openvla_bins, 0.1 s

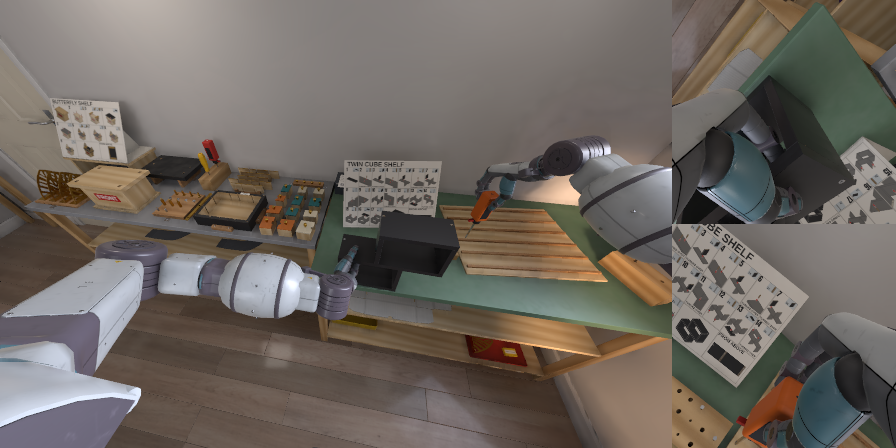R 506 -81 749, -1 70 72, -14 -71 69, 35, tips 22 29 153, 30 84 155, 6 84 154. L 62 107 771, 40 -65 65, 0 -71 -70, 10, tips 22 -36 155, 29 -66 154, 6 -67 152. Base. Camera 756, 0 -71 -71

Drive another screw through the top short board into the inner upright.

113 125 133 128 127 127 44 128 128 128 128 128 128 128 128 128 128 128 128 128 128 128 0 128 128 128 128 128 128 128 128 128 128 128 128
